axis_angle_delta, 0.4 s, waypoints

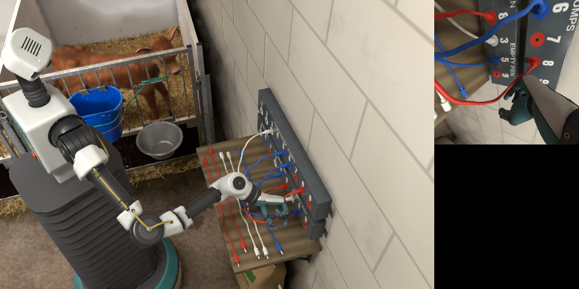R 411 -676 154, -16 -71 -68, 98 -17 -5, 11, tips 15 28 124, 15 65 126, 7 43 74, -10 40 66, -21 39 59. Base. Camera -161 -1123 1350, 40 54 -74, 76 -64 -5

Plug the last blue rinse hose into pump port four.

position: -0.2 0.0 -8.1; rotation: 0.00 -0.31 -0.95 8.8; gripper: 1.1; thumb: 0.0 0.0 0.0; index: 0.0 0.0 0.0; middle: 0.0 0.0 0.0; ring: 0.0 0.0 0.0; little: 0.0 0.0 0.0
base: 0.0 0.0 0.0
